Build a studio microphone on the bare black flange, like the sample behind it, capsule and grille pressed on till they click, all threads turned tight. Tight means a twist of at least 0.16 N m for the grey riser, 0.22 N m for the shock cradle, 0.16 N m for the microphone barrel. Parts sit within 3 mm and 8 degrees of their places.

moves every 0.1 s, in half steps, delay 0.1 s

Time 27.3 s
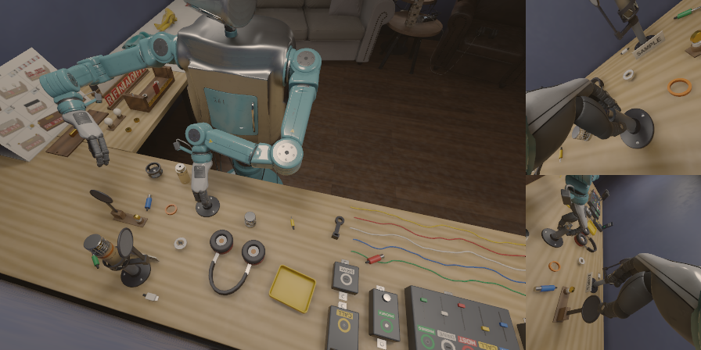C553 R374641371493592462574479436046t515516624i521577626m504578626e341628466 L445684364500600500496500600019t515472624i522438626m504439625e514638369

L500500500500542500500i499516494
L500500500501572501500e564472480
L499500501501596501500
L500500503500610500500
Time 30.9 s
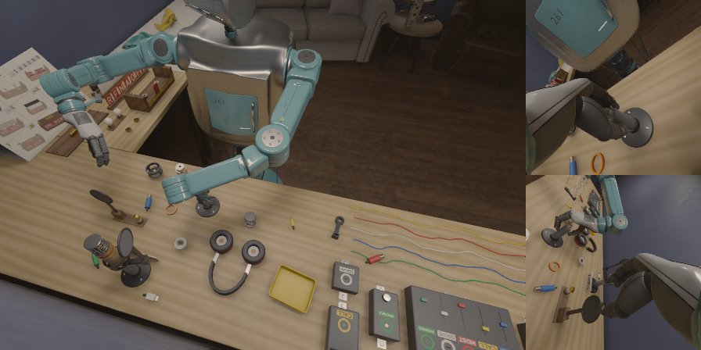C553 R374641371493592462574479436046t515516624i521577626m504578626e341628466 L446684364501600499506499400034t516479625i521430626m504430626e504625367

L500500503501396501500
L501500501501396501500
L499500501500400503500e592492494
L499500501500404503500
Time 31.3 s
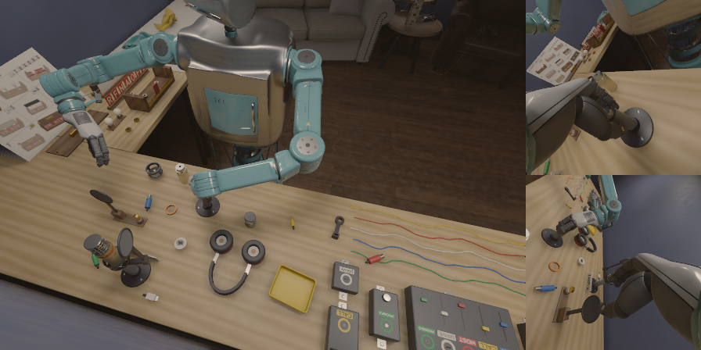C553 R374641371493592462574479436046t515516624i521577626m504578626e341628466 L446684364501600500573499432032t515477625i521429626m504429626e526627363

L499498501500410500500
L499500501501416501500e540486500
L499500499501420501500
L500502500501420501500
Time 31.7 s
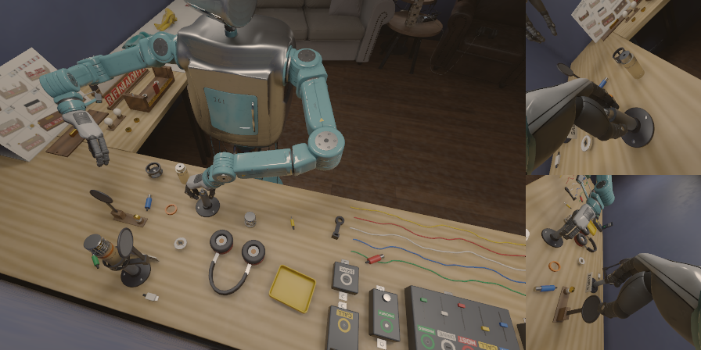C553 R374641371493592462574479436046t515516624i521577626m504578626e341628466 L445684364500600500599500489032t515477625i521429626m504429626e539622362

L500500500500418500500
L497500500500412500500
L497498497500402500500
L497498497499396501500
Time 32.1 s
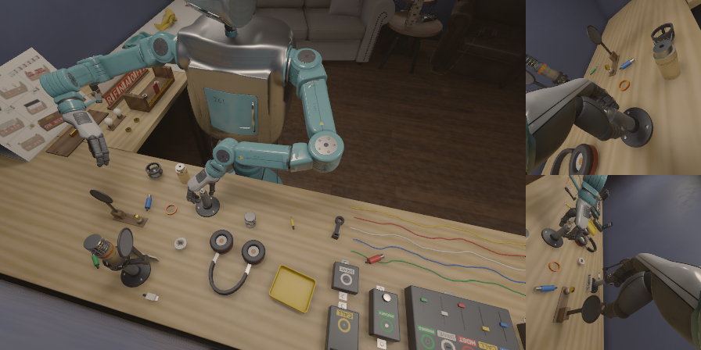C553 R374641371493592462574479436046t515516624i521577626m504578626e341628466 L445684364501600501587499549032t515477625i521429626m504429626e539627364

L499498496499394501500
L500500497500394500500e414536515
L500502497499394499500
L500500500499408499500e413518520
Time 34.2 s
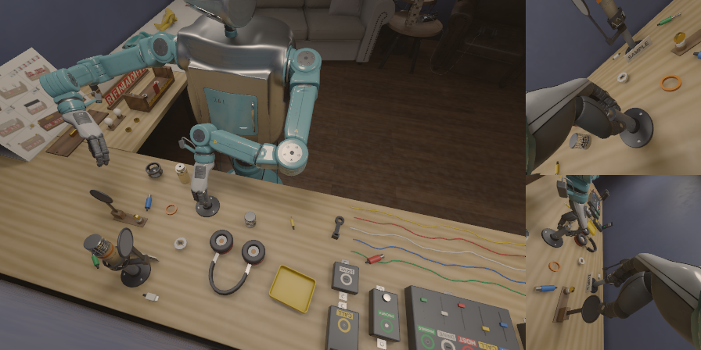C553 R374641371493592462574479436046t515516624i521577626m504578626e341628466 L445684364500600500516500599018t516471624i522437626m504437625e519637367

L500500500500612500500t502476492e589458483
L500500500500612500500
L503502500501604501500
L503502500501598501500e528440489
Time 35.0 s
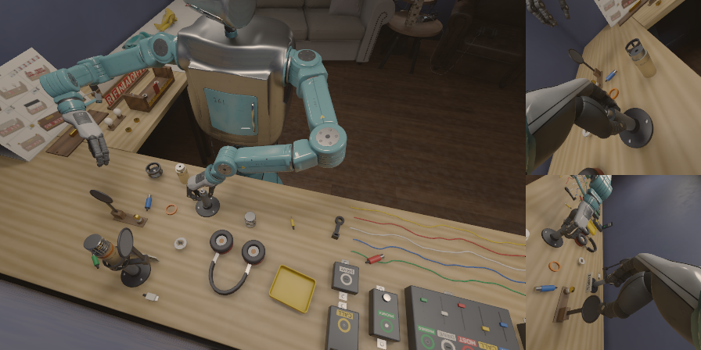C553 R374641371493592462574479436046t515516624i521577626m504578626e341628466 L445684365500600500600500499018t516471624i520438626m503438625e539618362

L500500497500580500500e469552508
L500500497501586501500t500476492
L500500497503596500500
L500500497500606500500
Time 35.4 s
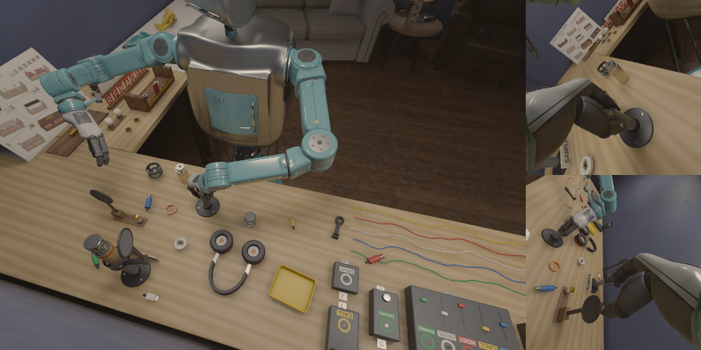C553 R374641371493592462574479436046t515516624i521577626m504578626e341628466 L446684364500600500583500445018t517471624i520437626m503438625e533625363

L499500499500612500500
L499500499500614500500
L499500499500614500500e377482531
L499500499500614500500t499477492
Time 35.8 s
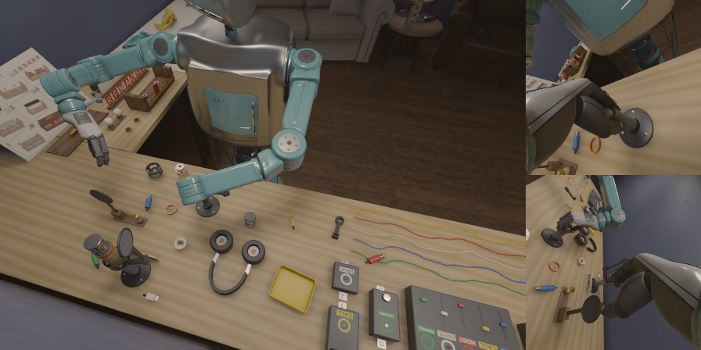C553 R374641371493592462574479436046t515516624i521577626m504578626e341628466 L446684364500600500519500402018t516471624i520437626m503438625e511626366

L499500499499614499500
L497500500499606499500
L499500501499568499500
hold
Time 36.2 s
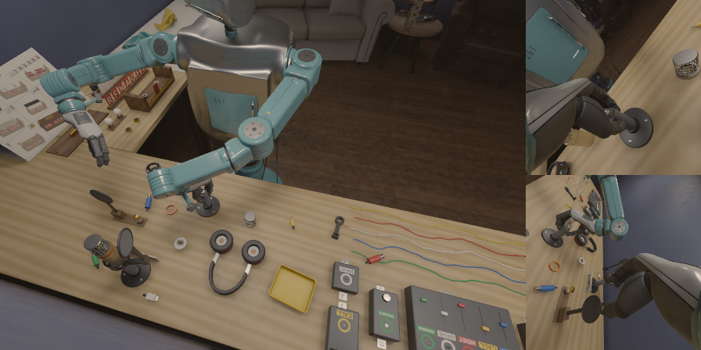C553 R374641371493592462574479436046t515516624i521577626m504578626e341628466 L446684364499600500442500418018t515471624i520437626m503437625e491623374

L499500501501506499500
hold
hold
Lt499482494i500513495m501505498
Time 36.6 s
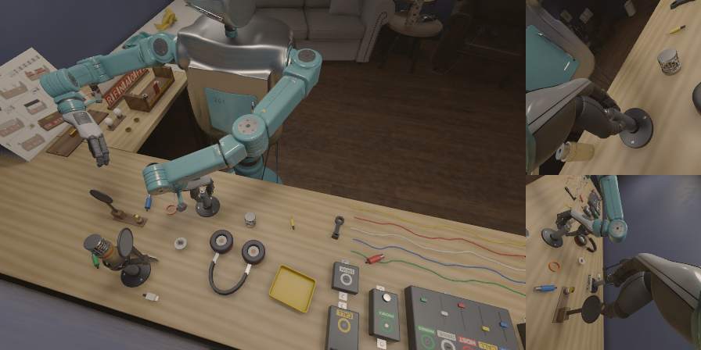C553 R374641371493592462574479436046t515516624i521577626m504578626e341628466 L446684364500600501433501426018t515471624i520437626m503437625e488623375

L499500501499498501500t500494499i500505499m500502500
L499500501500488500500t500501500i500499500m500499500
L499500501500474500500t500501500i499499500m500499500e511496492
L500500503500444500500t500501500i499498500m500498500
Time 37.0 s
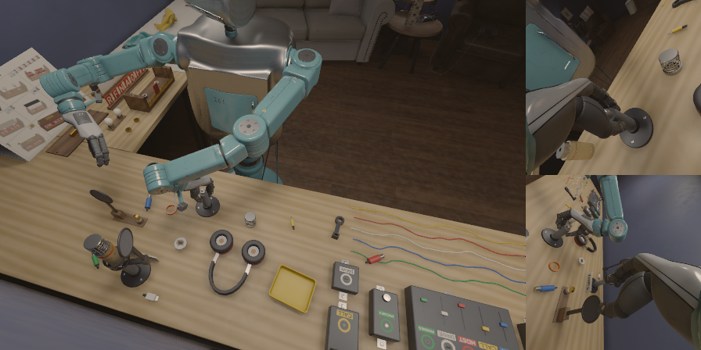C553 R374641371493592462574479436046t515516624i521577626m504578626e341628466 L446684364500600500436500423021t515472625i521436626m503437625e489623375

L500500503500414500500t500502500i499498500m500497500
L500500500500400500500t500505500i500494500m500494500
L500500500500396500500t500505499i501494499e601514460
L500500500501394501500t500502500i501496499
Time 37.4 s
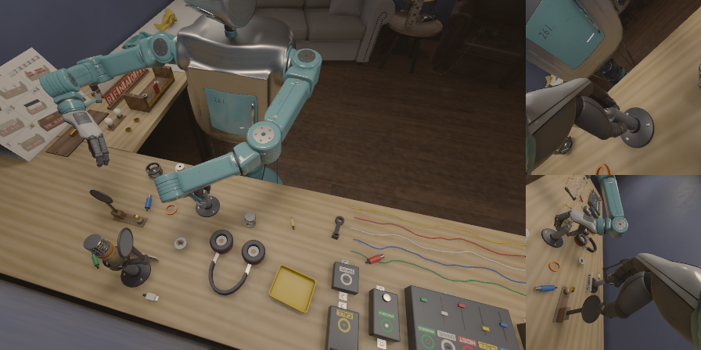C553 R374641371493592462574479436046t515516624i521577626m504578626e341628466 L446684364500600499485500401028t515476625i520433626m503433625e500625369

L500500500501396501500i501499500m501499500
L500500500501396501500t500499500e608504484
L500500500500396500500i500501500
L500500500500400500500
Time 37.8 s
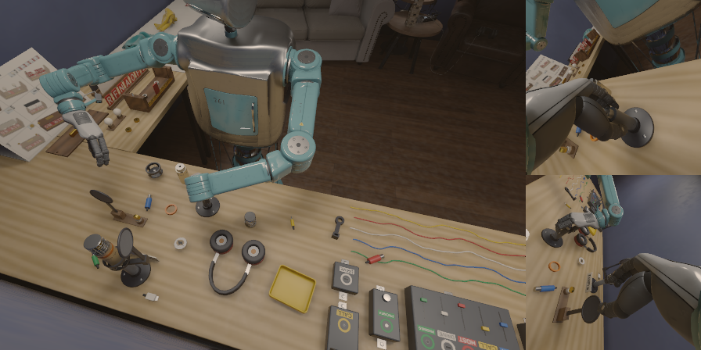C553 R374641371493592462574479436046t515516624i521577626m504578626e341628466 L445684364500600500558499418033t515478625i521429626m504430625e523627363

L500500500500406503500
L500500500500414503500
L499500501501418501500
L499498501503420500500
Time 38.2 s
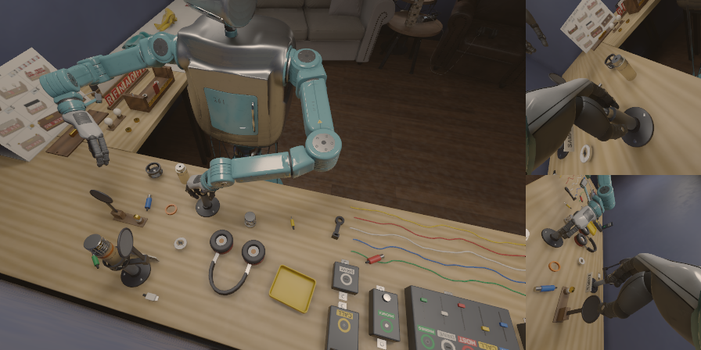C553 R374641371493592462574479436046t515516624i521577626m504578626e341628466 L446684364500600499596499474032t515477624i521430625m504430625e538624363

L499500501501418501500e510518504
L499502499500416500500
L499500496500408500500
L497498497499400501500
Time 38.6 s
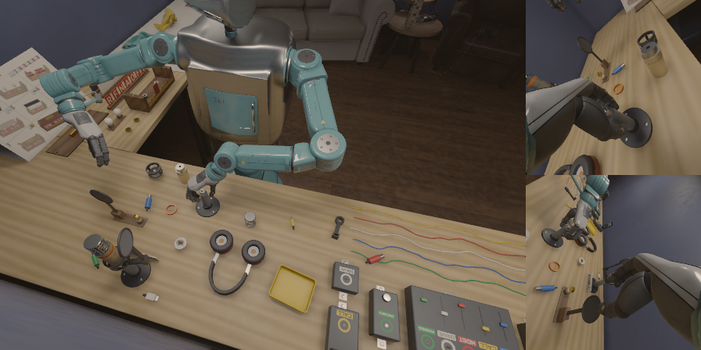C553 R374641371493592462574479436046t515516624i521577626m504578626e341628466 L446685365501600500595499532032t515477624i521430625m504430625e540626363

L497498497499396501500
L499498496500394500500e421536513
L500500497499394499500
L501502499499394499500e405528523
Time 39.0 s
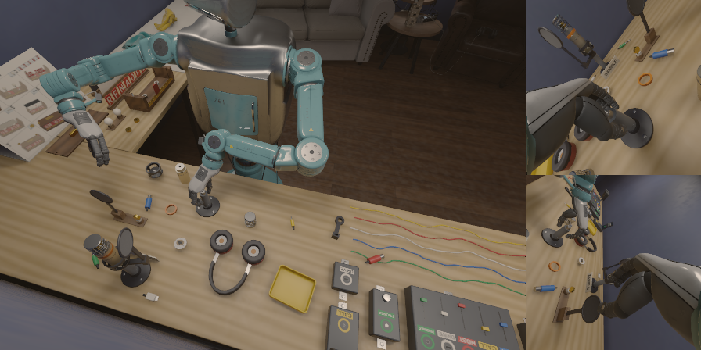C553 R374641371493592462574479436046t515516624i521577626m504578626e341628466 L445684364499600501548500588032t515477624i521430625m504430625e529635366

L500502500500422497500
L500500500500462497500e463502508
hold
hold
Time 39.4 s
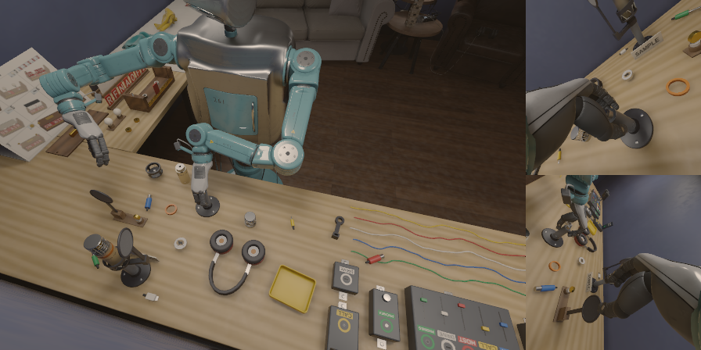C553 R374641371493592462574479436046t515516624i521577626m504578626e341628466 L445684364500600500496500600032t515477624i521430625m504430625e515639369

Li500501500m500501500
Lt500495500i500505500m500505500
Li500505500
Li500506500m500505500
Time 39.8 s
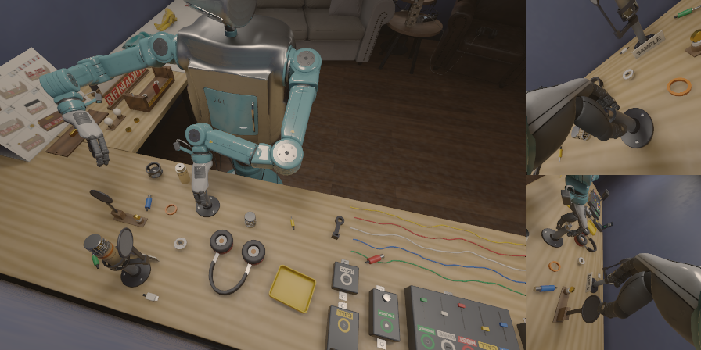C553 R374641371493592462574479436046t515516624i521577626m504578626e341628466 L445684364500600500495500600027t515475624i521433626m504433625e514639369

Lt500501500i500506500m500505500
Lt500501500i500506500m500505500
Lt500499500i500502500m500501500
Lt501488498i500506498m500502499
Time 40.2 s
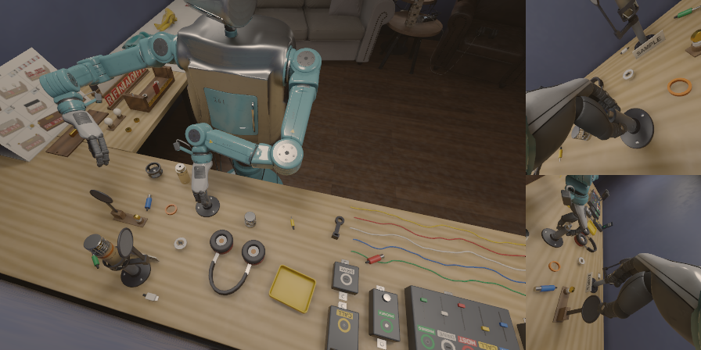C553 R374641370493592462574479436046t515516624i521577626m504578626e341628466 L445684363500600500495500600023t515475625i521437626m504438626e514639369

Lt502479494i499511495m500504497
Lt502475492i499515494m500507497
Lt502477492m500507497
L500500500500514500500t502477492i499516494m500508497
L500500500500538500500
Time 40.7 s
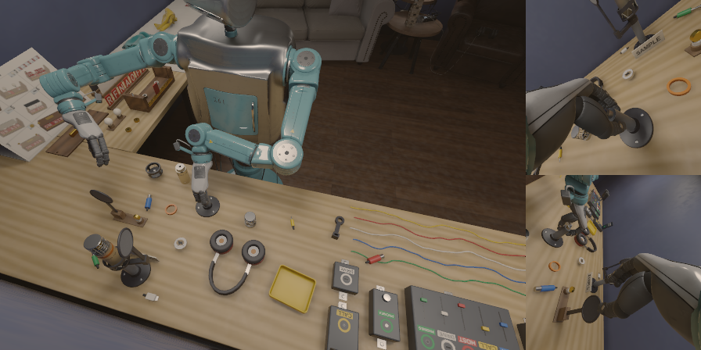C553 R374641371493592462574479436046t515516624i521577626m504578626e341628466 L445684364500600500496500600018t515471624i521438625m504438625e514639369

L500500500500566500500
L500500500500592500500e579464475
L500500500500608500500
L500500500501614501500
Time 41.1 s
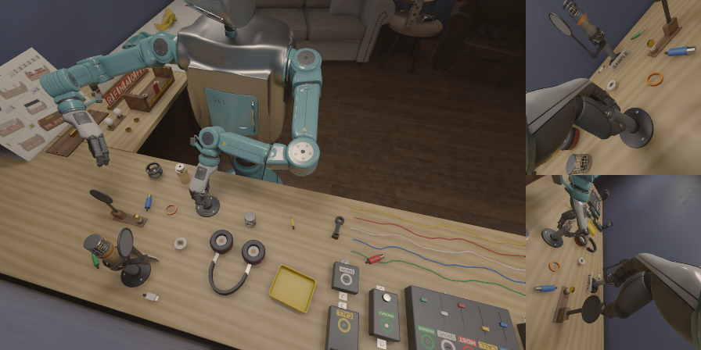C553 R374641371493592462574479436046t515516624i521577626m504578626e341628466 L445684364501600500548500588018t516472624i521438625m503438625e525634366

L501500501501610501500e569454491
L501502501501602501500
L501502501501594501500e517438489
L501500499501582501500
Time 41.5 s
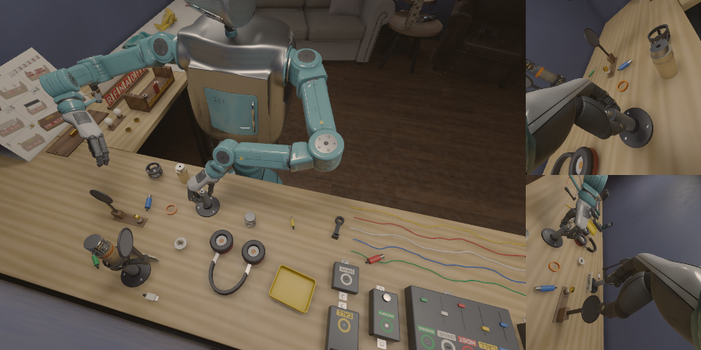C553 R374641371493592462574479436046t515516624i521577626m504578626e341628466 L445684364501600500596499529018t516471624i521438625m503438625e539625363

L501500499500574500500
L500500497500574500500
L500500497500578500500e475538503
L499500499501582501500t500477492e463558508
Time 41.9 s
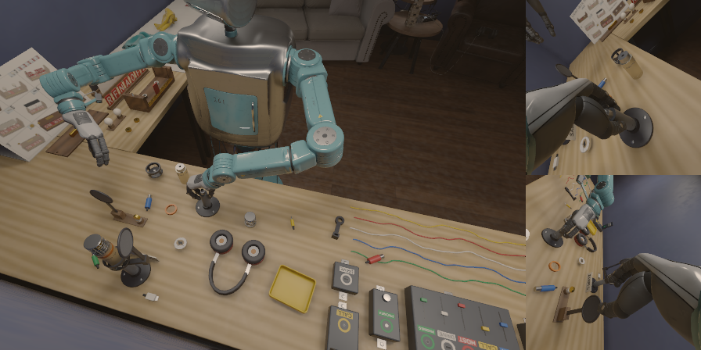C553 R374641371493592462574479436046t515516624i521577626m504578626e341628466 L446684364501600500596499474018t516471624i521438625m503438625e538618362

L501500499501588501500
L501500499500600500500
L499500499499610499500
L499500499500614500500
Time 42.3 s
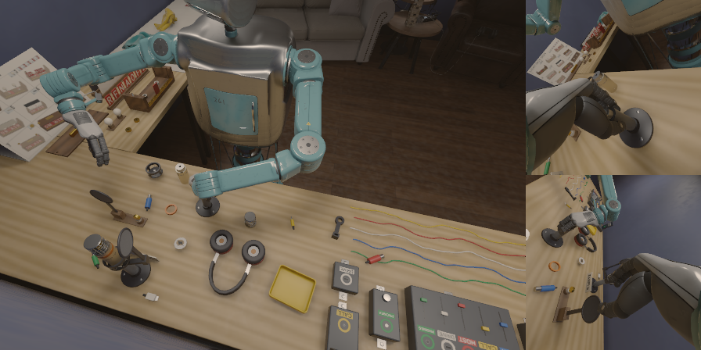C553 R374641371493592462574479436046t515516624i521577626m504578626e341628466 L446684364500600500559500419018t516471624i521438625m503438625e527627363

L499500499500614500500
L499500499499614499500e378478535
L499500499499614499500
L499500499499614499500
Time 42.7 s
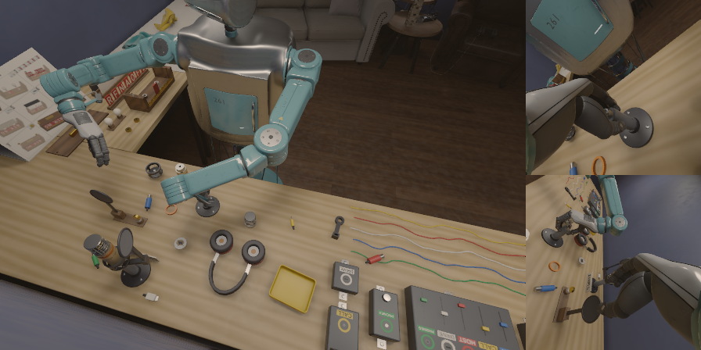C553 R374641371493592462574479436046t515516624i521577626m504578626e341628466 L446684364499600500480500402018t516471624i521438625m503438625e503625368

L499500499499594499500
L499500501500550497500
Lt499478492m501508497
L499500501499502499500
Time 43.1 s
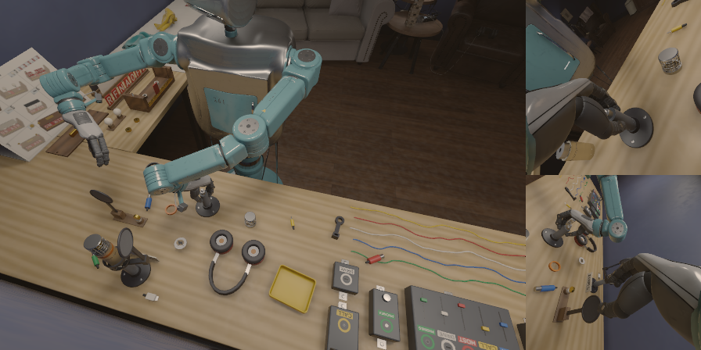C553 R374641371493592462574479436046t515516624i521577626m504578626e341628466 L446684364500600501433500425018t516471624i521438625m503438625e489623375

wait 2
Lt500487496i499509497m501504498
L499500501500498500500t500499500i500501500m500501500
L499500501500488500500t500501500i500499500m500499500
L499500501499474499500t500501500i500499500m500499500
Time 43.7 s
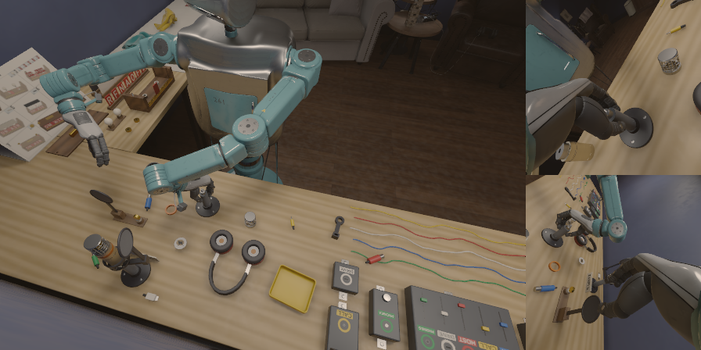C553 R374641371493592462574479436046t515516624i521577626m504578626e341628466 L446684364500600501433500425020t515472624i521437625m504437625e488623375

L499500501499444499500t500501500i500498500m500498500e531502481
L499500501500414500500t500502500i500498500m500497500
L500500500500400500500t500505500i500494500m500494500
L500500500500396500500t500504500e601514460
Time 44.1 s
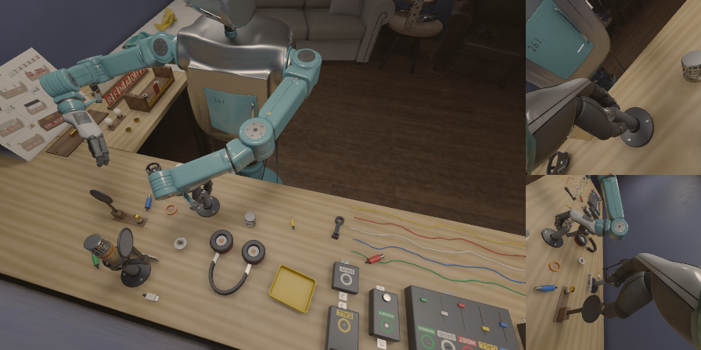C553 R374641371493592462574479436046t515516624i521577626m504578626e341628466 L445684364500600500467500406025t515474624i521434626m504435625e495624371

L500500500501394501500t500502500i500497500
L500500500501394501500
L501500499501396501500t500499500e609506483
L500500497500396500500
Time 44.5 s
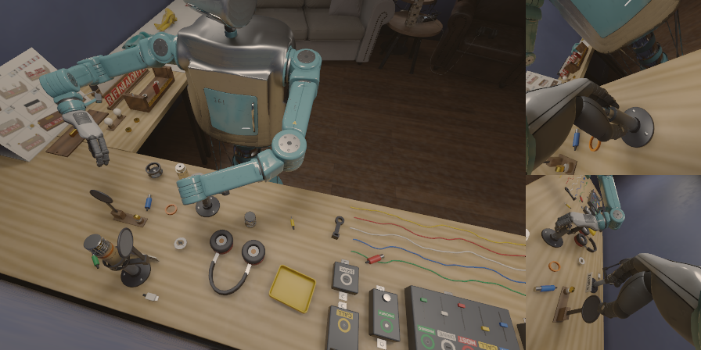C553 R374641371493592462574479436046t515516624i521577626m504578626e341628466 L445685364500600499541499409033t515478624i521429626m504430625e517627364

L500500497500400500500
L499500499500404503500
L500500500501410501500
L501500501501416501500
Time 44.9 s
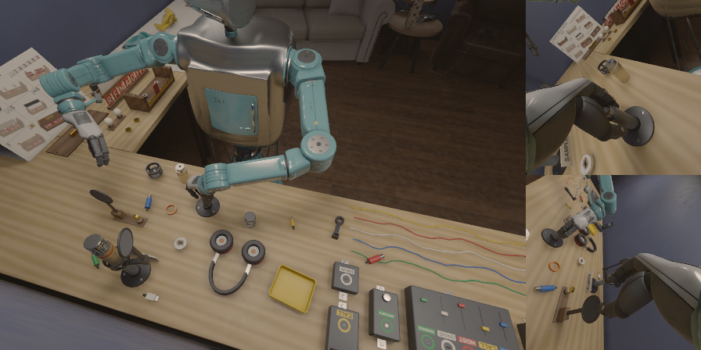C553 R374641371493592462574479436046t515516624i521577626m504578626e341628466 L445685363501600499592499460032t515477624i521429626m504430625e535625363

L500500500500418500500
L501500499500416500500
L501500499501412501500
L500498497500406503500
